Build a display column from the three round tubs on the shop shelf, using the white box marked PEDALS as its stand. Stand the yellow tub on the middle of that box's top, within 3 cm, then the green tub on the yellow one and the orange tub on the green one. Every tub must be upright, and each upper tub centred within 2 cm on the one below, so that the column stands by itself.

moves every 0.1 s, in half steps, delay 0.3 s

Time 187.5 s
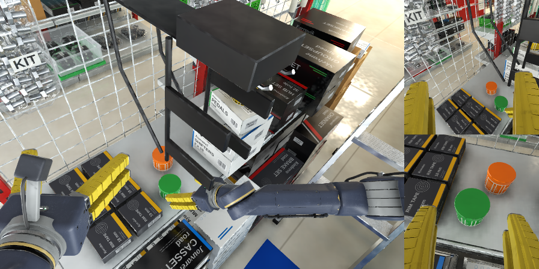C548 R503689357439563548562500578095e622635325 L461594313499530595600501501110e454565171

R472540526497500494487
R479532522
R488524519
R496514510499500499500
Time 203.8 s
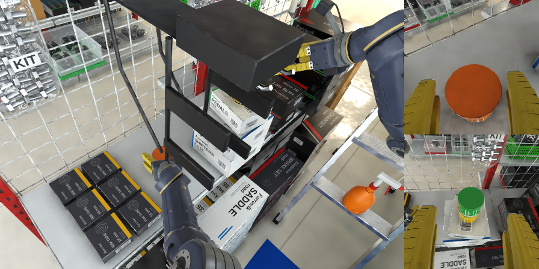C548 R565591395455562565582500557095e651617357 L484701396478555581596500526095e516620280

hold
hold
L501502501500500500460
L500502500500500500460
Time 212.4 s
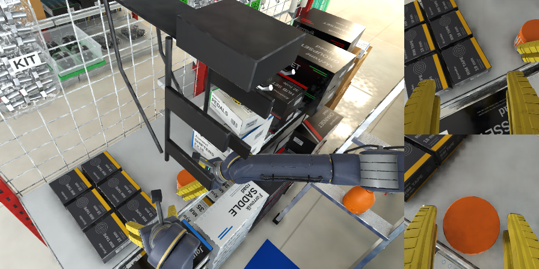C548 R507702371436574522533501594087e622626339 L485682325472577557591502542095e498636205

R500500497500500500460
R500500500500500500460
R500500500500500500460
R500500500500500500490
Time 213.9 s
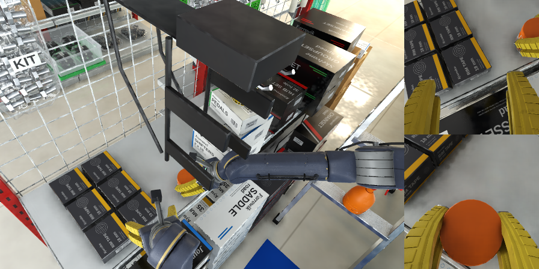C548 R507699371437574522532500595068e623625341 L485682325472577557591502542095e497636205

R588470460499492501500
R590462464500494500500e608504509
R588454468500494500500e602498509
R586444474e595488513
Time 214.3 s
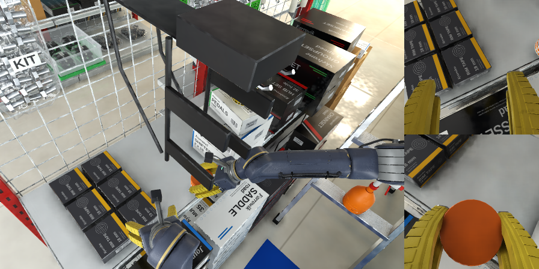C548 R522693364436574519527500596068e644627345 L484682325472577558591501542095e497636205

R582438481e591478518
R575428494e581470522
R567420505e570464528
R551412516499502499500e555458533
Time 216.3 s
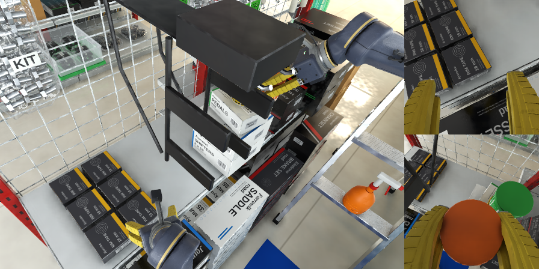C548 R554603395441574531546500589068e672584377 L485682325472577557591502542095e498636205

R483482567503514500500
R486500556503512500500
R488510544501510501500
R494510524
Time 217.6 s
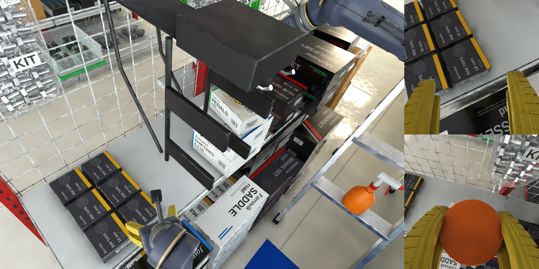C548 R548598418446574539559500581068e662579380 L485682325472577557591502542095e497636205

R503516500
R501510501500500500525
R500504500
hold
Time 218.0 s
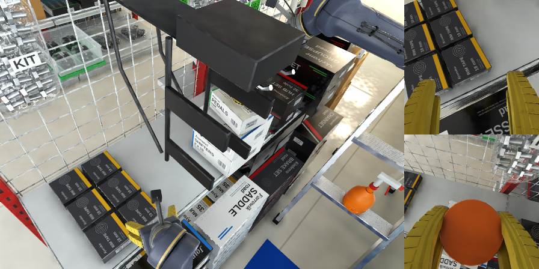C548 R548604418446574539559500581068e662582379 L485682325472577557591502542095e497636205

hold
hold
hold
hold
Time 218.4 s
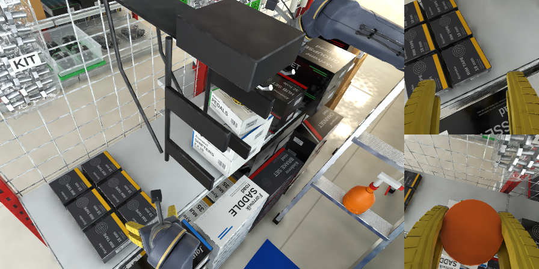C548 R548604418446574539559500581079e662582379 L485682325472577557591502542095e497636205

hold
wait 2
R512482490
R526464481
R538448475e531478505
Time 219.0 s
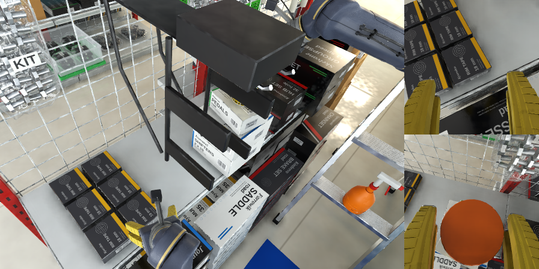C548 R548604418446574539559500581095e662582379 L485682325472577557591502542095e497636205

R542444471
R547436465499500499500
R550430465
R546434469497498497500
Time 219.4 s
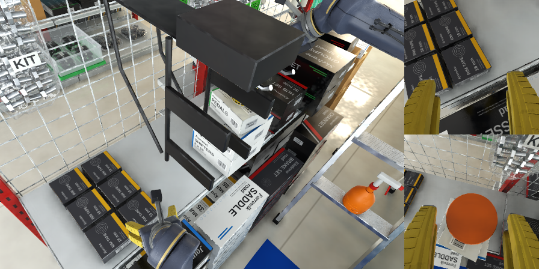C548 R554596413446574540559500581095e669578380 L485682325472577557591501542095e497636205

R539444474
R532456478
R526466481499498499500
R515480490
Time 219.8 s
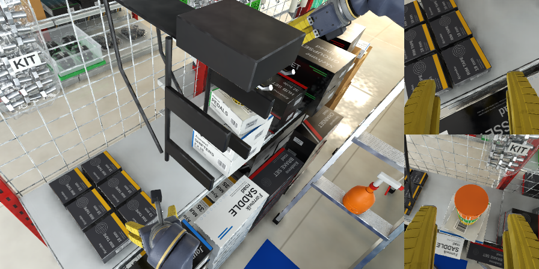C548 R564582406446575539559500581095e677568382 L485682325472577557591501542095e497636205

hold
hold
hold
hold
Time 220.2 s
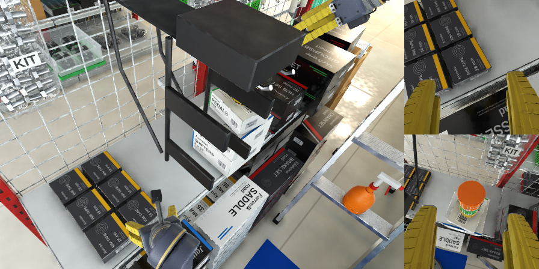C548 R569576403446575538558500581095e681564382 L485682325472577557591502542095e497636205

R500500500
hold
hold
hold
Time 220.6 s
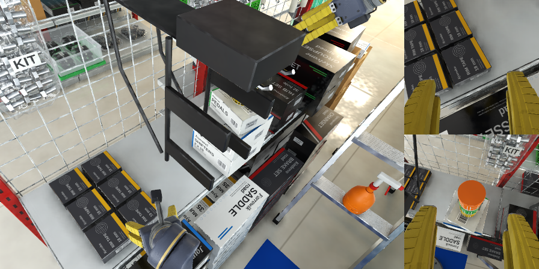C548 R569576403446575538558500581095e680564382 L485682325472577557591502542095e497636205

hold
hold
hold
hold
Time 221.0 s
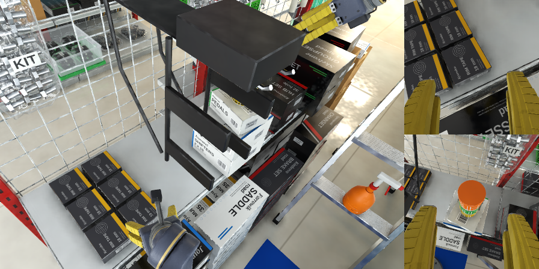C548 R569576403446575538558500581095e681564382 L485682325472577557591502542095e497636205

done
